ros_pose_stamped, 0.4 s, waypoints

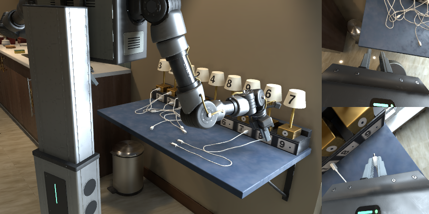R 480 -580 79, 32 -32 -89, -70 -71 0, 12. L 411 332 199, 53 -22 -82, -39 -92 0, 25. Base. Camera -753 -725 604, 83 45 -33, 49 -87 3
right_pose: {position: {x: 0.4801, y: -0.5802, z: 0.0793}, orientation: {x: 0.900, y: -0.369, z: 0.215, w: 0.090}}
right_gripper: {position: 0.0119}
left_pose: {position: {x: 0.4107, y: 0.3324, z: 0.1993}, orientation: {x: 0.935, y: -0.188, z: 0.293, w: 0.060}}
left_gripper: {position: 0.0248}
base: {forward: 0.0000, left: 0.0000, turn_left: 0.000}

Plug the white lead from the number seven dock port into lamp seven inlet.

right_pose: {position: {x: 0.5039, y: -0.6151, z: 0.0892}, orientation: {x: 0.952, y: -0.200, z: 0.229, w: 0.050}}
right_gripper: {position: 0.0000}
left_pose: {position: {x: 0.4106, y: 0.3323, z: 0.1994}, orientation: {x: 0.935, y: -0.188, z: 0.293, w: 0.060}}
